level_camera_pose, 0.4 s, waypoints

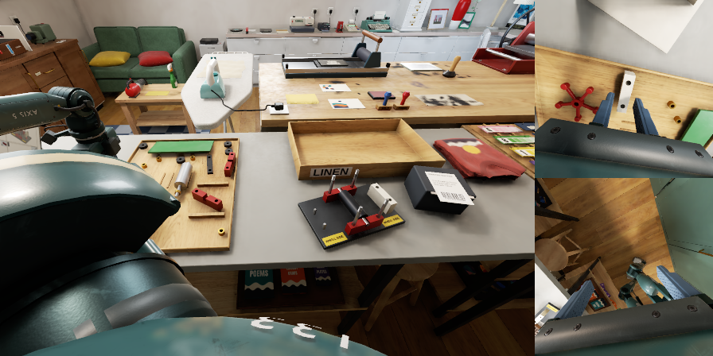R 463 235 -105, -1 100 -1, -16 -2 -99, 110. L -425 412 468, -1 100 -1, -2 1 100, 34. Base. Head 41 42. Camera 1328, 0 67 74, 100 0 0
R616559224499600499484498401110 L394603367499600499498501600034 B500500500 E500500

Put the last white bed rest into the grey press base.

L394612368499600500496500600034
